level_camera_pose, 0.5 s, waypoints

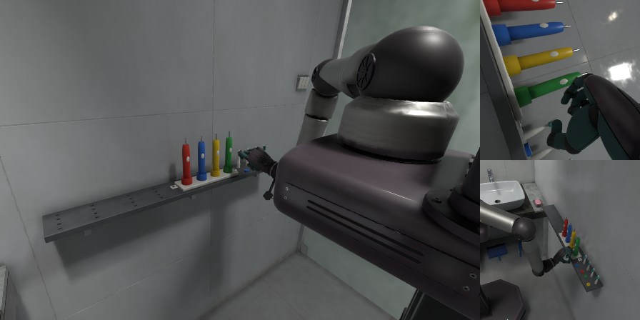R 40 348 880, -43 34 84, -70 -72 -6, 16, tips 17 25 107, 17 69 107, 6 43 74, -10 40 66, -21 39 60. Base. Camera 415, 2 37 93, 100 -6 0
R510587470457534584430428494016t500500500i500500500m500500500r500500500l500500500 B500500500

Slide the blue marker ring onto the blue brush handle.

R511590473478564574455426551016r500500501
